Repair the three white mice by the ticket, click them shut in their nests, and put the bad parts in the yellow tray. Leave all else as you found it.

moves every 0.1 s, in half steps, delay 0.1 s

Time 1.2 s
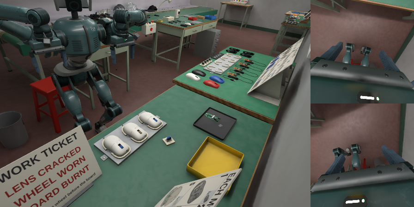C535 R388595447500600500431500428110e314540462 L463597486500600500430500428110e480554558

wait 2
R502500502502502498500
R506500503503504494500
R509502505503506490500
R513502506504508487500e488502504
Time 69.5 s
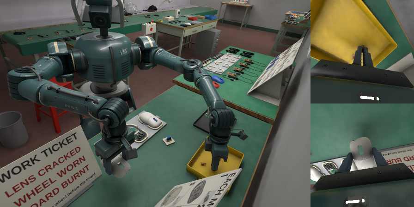C535 R479626343500600500438500422058e409572371 L565646358508598485484486402012e548584440

hold
hold
L500484500
L500458500
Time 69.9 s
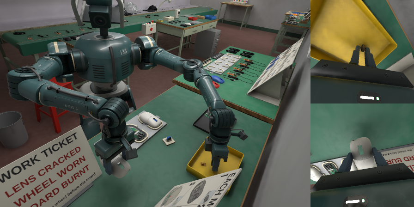C535 R479626343500600500438500422058e409572371 L566645358508598485484486402016e548583440

L491440507500496500500
L478434519502492502503e513450522
L462448535503482504500
L444474550505472505500
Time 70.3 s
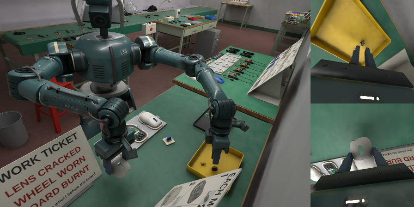C535 R479626343500600500438500422058e409572371 L561633362508599486491487401019e551574445

L431496561507466507500
L424500566507464509500
L420500569507464509500
L420502569507464509500
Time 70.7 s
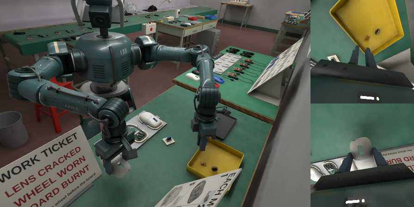C535 R479626343500600500438500422058e409572371 L546632375506600492516491402019e557569453

L420502569509462509500
L420500569509462509500e509480525
L427508562507468507500e507484519
L444518548505474505500e506496511
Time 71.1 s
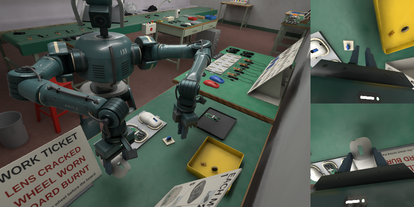C535 R479626343500600500438500422058e409572371 L530633390502600498541497409019e560565458

L464528531505482505500e502504502
L483532512
L496530503
L500522500
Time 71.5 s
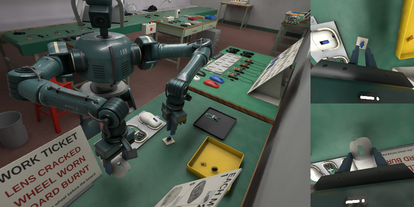C535 R479626343500600500438500422058e409572371 L525639394500600500548500412019e560567458

L500512500
hold
hold
hold
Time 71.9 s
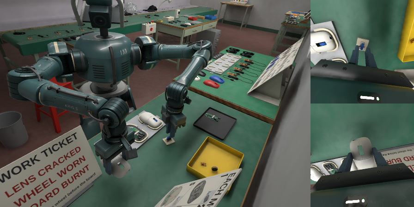C535 R479626343500600500438500422058e409572371 L525640394500600500548500412019e560568458

L498514500
L496526499
L498526500
L500518498
L500508500
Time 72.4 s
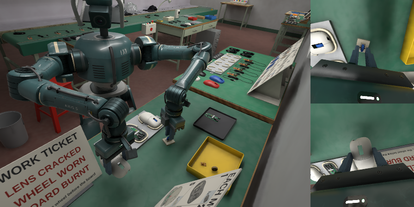C535 R479626343500600500438500422058e409572371 L525645394500600500548500412019e560570457

hold
hold
L500500500500500500487
hold
hold
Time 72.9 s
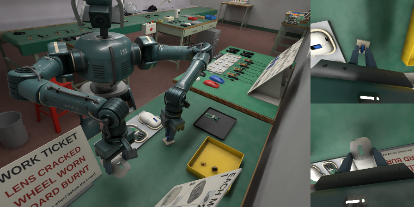C535 R479626343500600500438500422058e409572371 L525645394500600500548500412009e560570457

hold
hold
hold
L500474500500500500497
L498446500
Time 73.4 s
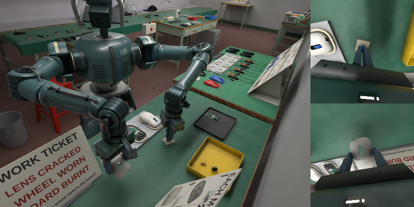C535 R479626343500600500438500422058e409572371 L525645394500600500548501412006e560569457

L488428500498504500500
L478432503500510500506
L476452501500520500500
L476478501500530500500
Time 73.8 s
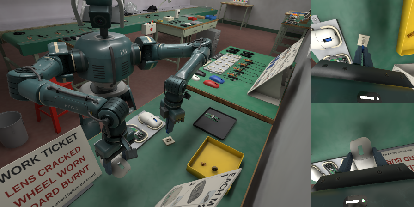C535 R479626343500600500438500422058e409572371 L522631394500600500544500410006e559564458

L474494501500536500500e491492491
L472498502500538500500
L468498502500536500500
L466500502500536500500
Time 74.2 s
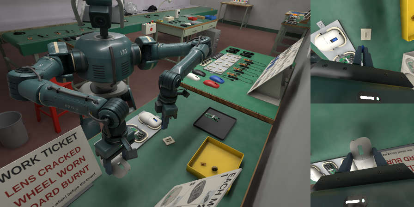C535 R479626343500600500438500422058e409573371 L516629394500600500519500402006e557563456

L464502503500536500500
L464502503500538500500
L466500502500536500500
L466500502500536500500
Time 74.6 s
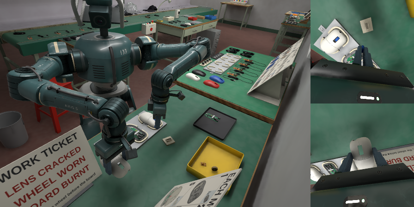C535 R479626343500600500438500422058e409572371 L508629395500600500489500401006e555564453

L464500503500536500500
L464500503500536500500
L466500502500536500500
L466500502500536500500
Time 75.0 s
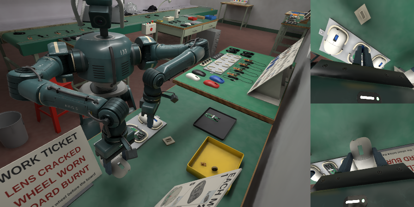C535 R479626343500600500438500422058e409572371 L501629395500600500466500406006e552564449

L468500502500536500500e484496484
L470504502500536500500
L474516501500530500500
L478530501500520500500
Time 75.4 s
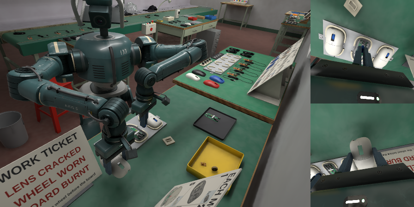C535 R479626343500600500438500422058e409572371 L494631396500600500441500420006e549565446

L488534502500510500500
L496530501
L500524500
L500516500
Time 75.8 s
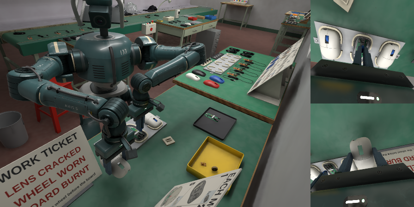C535 R479626343500600500438500422058e409572371 L492636396500600500437500422006e549568444

L500508500
L500502500
hold
hold
L500508500
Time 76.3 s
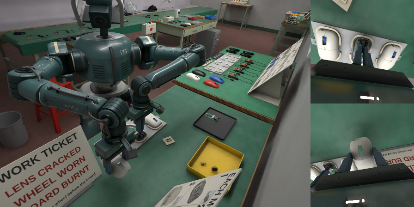C535 R479626343500600500438500422058e409572371 L492638396500600500437500422006e549568444

L500518500
L500522500
L500518498
L500510500
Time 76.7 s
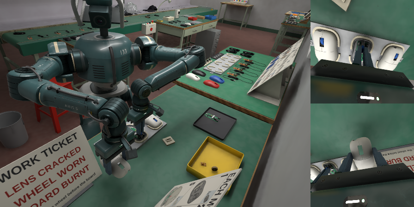C535 R479626343500600500438500422058e409572371 L492642396500600500437500422006e549570443

hold
L500502500
hold
L500502500502500500510
hold
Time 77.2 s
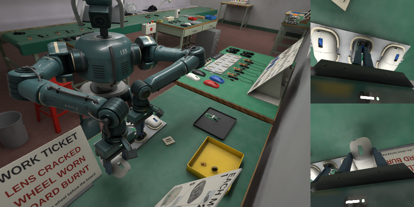C535 R479626343500600500438500422058e409572371 L492642396500600500437500422010e549570443

hold
hold
L500496500
L504472497
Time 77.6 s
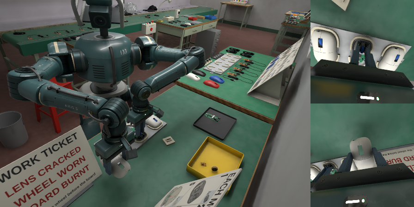C535 R479626343500600500438500422058e409572371 L492642396500600500437500422016e549570443

L511448494500500500540
L540446479500500500540
L570458463500500500540
L589474454500500500539e519496522
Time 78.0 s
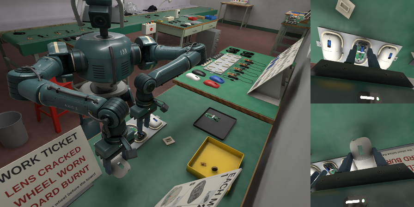C535 R479626343500600500438500422058e409572371 L503631390500600500437500422045e551567446

L596484451e514498516
L596490449
R501500504 L598490449
R506504529 L598492449
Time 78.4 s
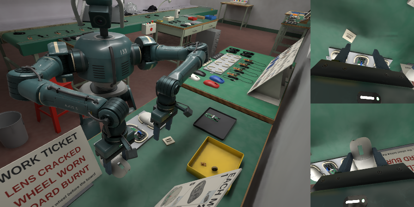C535 R479626343500600500438500422058e409572371 L520629381500600501437500422070e553568448

R514506561e492490501 L592492452
R518508588e492484503 L579492457
R520510604500500500500 L560492468
R521510612 L532496482
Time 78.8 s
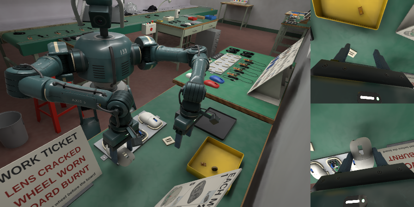C535 R482628360500600500438500422058e408570371 L537628372499600501437500422070e552571446

R523510612500500498500 L511498494
R523512612
R522512610e534490510
R522510606e540488513
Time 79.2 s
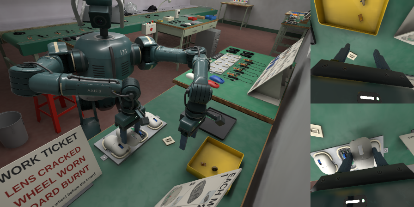C535 R488631387501600499438500422058e413569372 L539627371500600500437500422070e551571445

R521512596e540492513
R513522565
R506530531
R501528510
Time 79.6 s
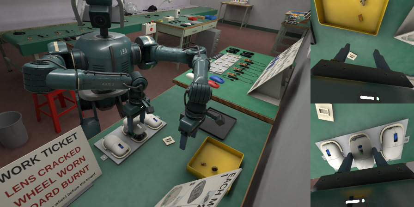C535 R490635399501600500438500422058e419569374 L539627371500600500437500422070e551571445

R500518502
R500508500 L500500500
hold
hold
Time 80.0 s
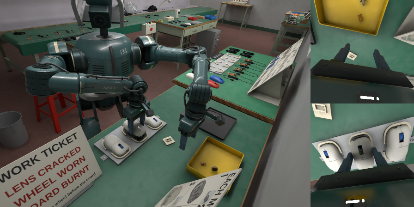C535 R490638399501600500438500422058e420570374 L539627371500600500437500422070e551571445

R500514500500500498500
R500526500
R500528500
R500524500
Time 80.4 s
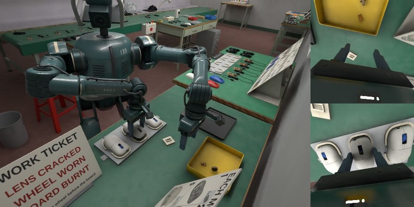C535 R490642399501600500438501422058e420572373 L539627371500600500437500422070e551571445

R500522500
R500520500
R500522500
hold
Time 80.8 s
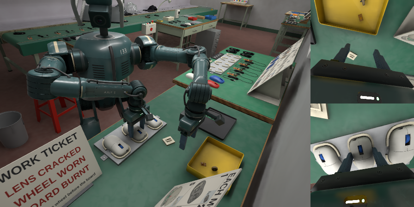C535 R490643399501600500438501422058e420573373 L539627371500600500437500422070e551571445

R500514500
R500506500
R500500500
R500494500
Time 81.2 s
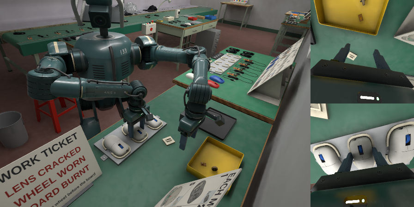C535 R490643399501600500438501422058e420573373 L539627371500600500437500422070e551571445

R500492500
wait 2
R500496500
R500500500500500500510
hold
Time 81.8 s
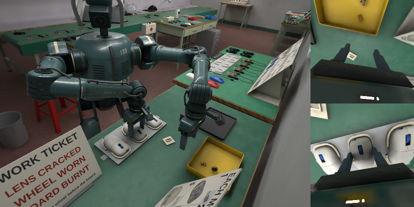C535 R490643399502600500438501422064e420573373 L539627371500600500437500422070e551571445

hold
hold
R498498500
R498474498e496482503
R496450488500500500460e488470504
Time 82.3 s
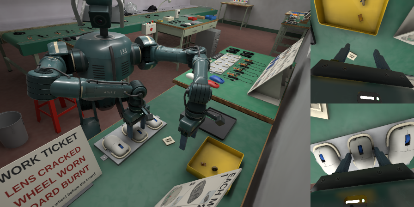C535 R490641399501600500438501422068e420572373 L539627371500600500437500422070e551571445

R489444459500500500460e471474498
R477454430500500502460e457484492
R470472409502500502463e452496488
R467486401
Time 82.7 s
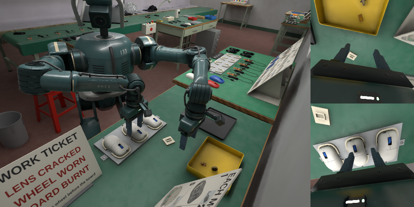C535 R487632389501600500438501422042e412568372 L539627371500600500437500422070e551571445

R464492398
R464492398 L496502501
R466492397 L470502502
R466494397 L440504504
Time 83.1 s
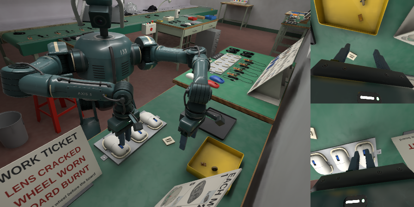C535 R479629367501600500438501422018e403571370 L538628371500600500437500422070e551571445

R464492396e485506496 L414506505
R464492396e494504497 L400508509
R467492399e500500500 L394508510
R467494401500500502500 L392508510
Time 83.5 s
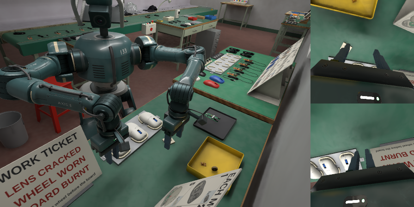C535 R471628342501600500438501422018e401572370 L517629373500600500437500422070e547569442

R472492413 L392508508
R479494434 L394508510
R489496465 L394508510e454490470
L392508510
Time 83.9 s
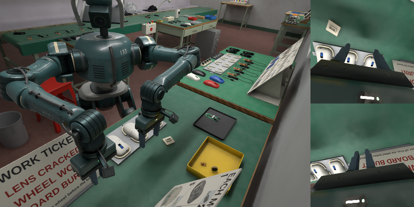C535 R466626328500600501438501422018e404573370 L494631375500600500437500422070e538568435

R500500498 L392506510
L400510509
L424520506
L456528504
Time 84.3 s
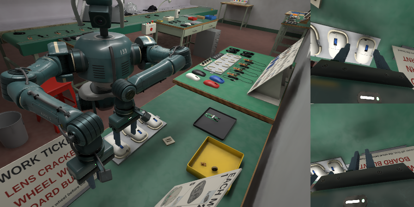C535 R466626327500600500438500422018e404573370 L474633377500600500437501422070e527568429

L482522502
L494510501
hold
hold
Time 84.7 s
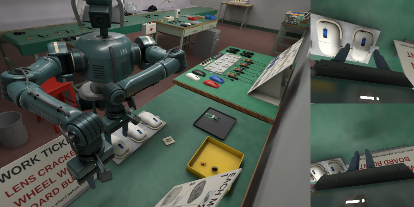C535 R466626327500600500438500422018e404573370 L471636378500600500437500422070e526570428

L502514500
L500530500
L500534500
L500528500
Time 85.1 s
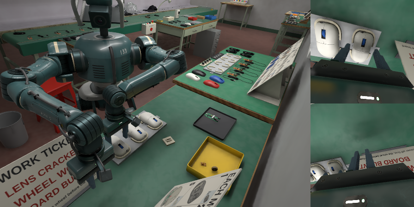C535 R466626327500600500438500422018e404573370 L471640378500600500437500422070e526572428

L500520502
L500516500
hold
hold
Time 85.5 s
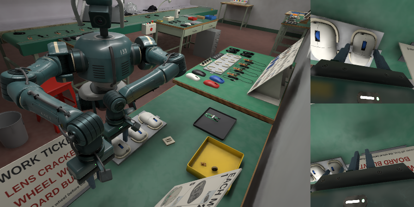C535 R466626327500600500438500422018e404573370 L471644378500600500437500422070e526574427

hold
L500500500500500500472
hold
hold
hold
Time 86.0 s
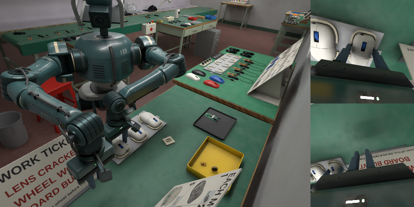C535 R466626327500600500438500422018e404573370 L471644378500600500437500422059e526574427

hold
hold
hold
hold
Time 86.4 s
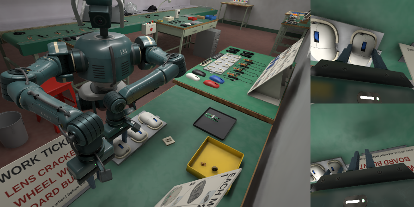C535 R466626327500600500438500422018e404573370 L471644378500600500437500422058e526574427

L500472502
L507446505
L534438516
L566452528
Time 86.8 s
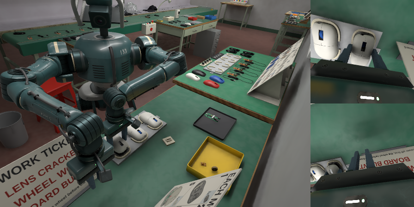C535 R466626327500600500438500422018e404573370 L472637378500600500437500422058e529570430

L590472539e577476552
R503500506 L597490544e580486558
R508504531 L601498545e581494564
R514508561 L601502545e575500567
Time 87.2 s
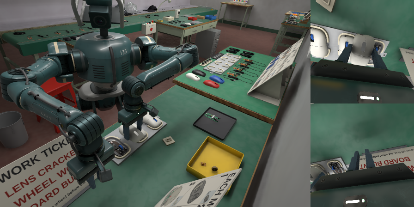C535 R467626328500600500438500422018e403573370 L491632386500600500437500422058e546566442

R517512586 L603502547e570502572
R521512602500500498500 L603500547e564504576
R522512610 L601500545e556506575
R523512612 L601500545e553508580
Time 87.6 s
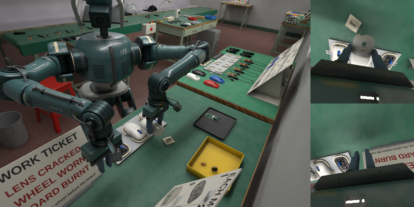C535 R471629347501600500438500422018e398572369 L513632396500600500437500422058e560567458

R525514612 L603500545e547510583
R522516606500500500500 L600504543e538512578
R517524581 L594518540
R510530549 L581534536
